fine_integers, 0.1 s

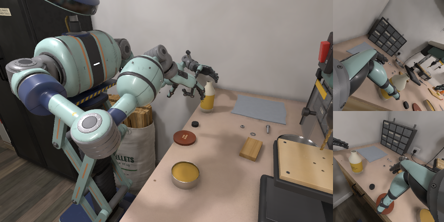R 463 101 196, -11 33 -94, 93 37 2, 96, tips 15 -17 121, 22 113 121, 4 113 124, -10 40 66. L 456 466 155, 34 -91 -25, -94 -34 -1, 96, tips 15 12 123, 21 -106 124, 4 -106 125, -13 -107 122. Camera 694 -588 529, -36 79 -49, 91 42 0
46314,10057,19613,-15867,-23636,-3080,9600,1500,-1732,12098,2198,11303,12117,412,11312,12438,-1012,3997,6632,45619,46564,15518,16769,-11765,13057,9600,1503,1197,12309,2111,-10566,12423,397,-10619,12530,-1256,-10691,12154

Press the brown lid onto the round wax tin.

46954,8988,16362,-15955,-25225,-1860,9600,1504,-1731,12098,2192,11335,12136,406,11331,12433,-1003,3972,6656,46057,45458,13301,15901,-11138,13746,9600,1501,1195,12310,2112,-10564,12424,397,-10617,12530,-1257,-10692,12153
